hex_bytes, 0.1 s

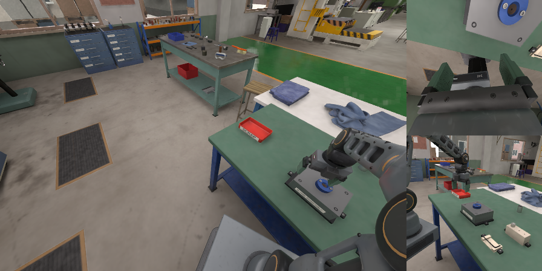R 428 482 243, 0 100 0, 88 0 -47, 94. Base. Camera 684, 0 73 68, 100 0 0

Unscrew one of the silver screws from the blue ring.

80080080080080080000083580080C
